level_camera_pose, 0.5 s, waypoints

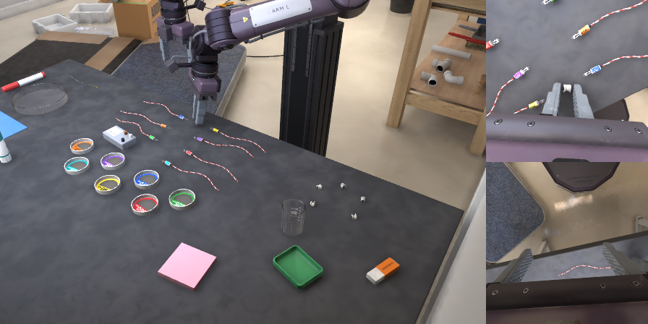R -188 531 1151, 0 100 0, 72 0 -70, 110. L -123 606 972, -17 98 -10, -35 4 94, 19. Camera 627, 0 61 79, 100 1 0
R453633538500600500572500430110 L469651493483598490465504594019

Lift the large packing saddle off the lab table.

R454633536499600500578501438070 L469647493482598490466503594019
